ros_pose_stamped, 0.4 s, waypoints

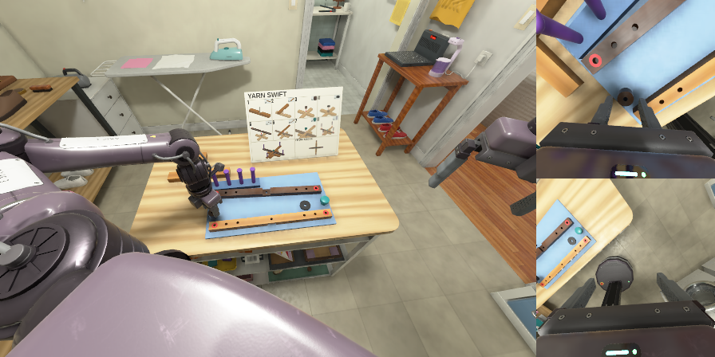R 453 -189 376, 0 0 -100, 0 -100 0, 110. L 326 377 52, 0 0 -100, -17 -99 0, 45. Base. Head 28 51. Camera 122 38 642, 56 30 -77, 47 -88 0
right_pose: {position: {x: 0.4533, y: -0.1887, z: 0.3756}, orientation: {x: 1.000, y: 0.000, z: -0.001, w: 0.000}}
right_gripper: {position: 0.1100}
left_pose: {position: {x: 0.3256, y: 0.3766, z: 0.0522}, orientation: {x: -0.996, y: 0.086, z: 0.000, w: 0.000}}
left_gripper: {position: 0.0453}
base: {forward: 0.0000, left: 0.0000, turn_left: 0.000}
head: {pan: 0.492, tilt: 0.884}

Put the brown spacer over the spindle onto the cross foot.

right_pose: {position: {x: 0.4537, y: -0.1886, z: 0.3755}, orientation: {x: 1.000, y: 0.000, z: -0.001, w: 0.000}}
left_pose: {position: {x: 0.3255, y: 0.3768, z: 0.0252}, orientation: {x: -0.996, y: 0.086, z: 0.000, w: 0.000}}
base: {forward: 0.0000, left: -0.0001, turn_left: 0.000}
